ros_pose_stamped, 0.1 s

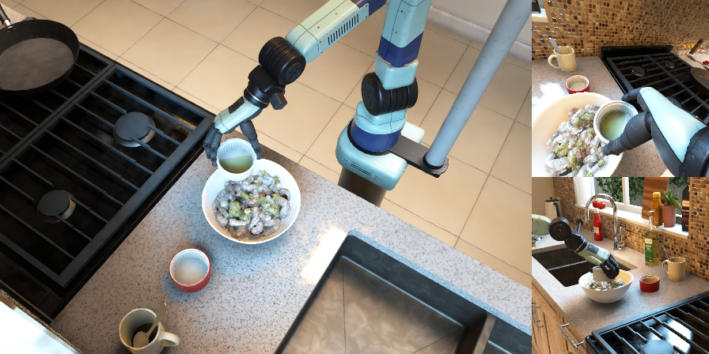R 203 458 155, -25 28 -92, 73 68 1, 82, tips 15 -4 125, 21 93 125, 4 92 126, -13 88 122, -27 85 110. Camera -173 944 1045, 28 -45 -85, -84 -55 2
pose: {position: {x: 0.2034, y: 0.4583, z: 0.1549}, orientation: {x: -0.392, y: -0.899, z: -0.081, w: 0.177}}
gripper: {position: 0.0819}
thumb: {thumb_x: 0.0155, thumb_y: -0.0044, thumb_z: 0.1250}
index: {index_x: 0.0210, index_y: 0.0928, index_z: 0.1253}
middle: {middle_x: 0.0040, middle_y: 0.0923, middle_z: 0.1257}
ring: {ring_x: -0.0126, ring_y: 0.0878, ring_z: 0.1215}
little: {little_x: -0.0265, little_y: 0.0846, little_z: 0.1104}

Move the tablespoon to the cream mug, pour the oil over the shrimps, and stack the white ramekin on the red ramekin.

pose: {position: {x: 0.2032, y: 0.4590, z: 0.1558}, orientation: {x: -0.394, y: -0.900, z: -0.074, w: 0.172}}
gripper: {position: 0.0667}
thumb: {thumb_x: 0.0156, thumb_y: 0.0287, thumb_z: 0.1270}
index: {index_x: 0.0200, index_y: 0.0678, index_z: 0.1243}
middle: {middle_x: 0.0039, middle_y: 0.0788, middle_z: 0.1245}
ring: {ring_x: -0.0116, ring_y: 0.0840, ring_z: 0.1214}
little: {little_x: -0.0271, little_y: 0.0881, little_z: 0.1091}
